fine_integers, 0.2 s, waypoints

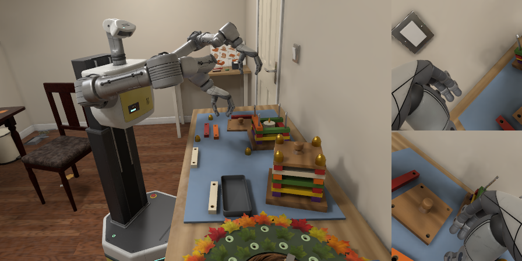R 496 164 118, 0 1 -100, 89 45 1, 29, tips 15 28 134, 25 73 136, 6 73 136, -12 74 132. L 545 425 260, 0 0 -100, -98 -17 0, 60, tips 12 -13 134, 25 -89 136, 7 -89 136, -11 -89 132. Base. Camera 954 -881 558, -46 78 -42, 88 47 -8
49616,16375,11786,16529,26711,121,2923,1484,2787,13403,2467,7330,13562,611,7329,13559,-1166,7426,13160,54482,42489,25993,-24045,20177,32,6013,1235,-1254,13393,2534,-8910,13574,680,-8863,13552,-1120,-8891,13153,0,0,0

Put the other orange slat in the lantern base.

45914,16762,6634,16713,26592,-25,2955,1470,2786,13474,2463,7217,13560,608,7265,13555,-1163,7428,13156,54524,42540,25942,-24043,20176,28,6071,1252,-1260,13396,2532,-8926,13575,677,-8847,13552,-1117,-8907,13155,-21,34,4
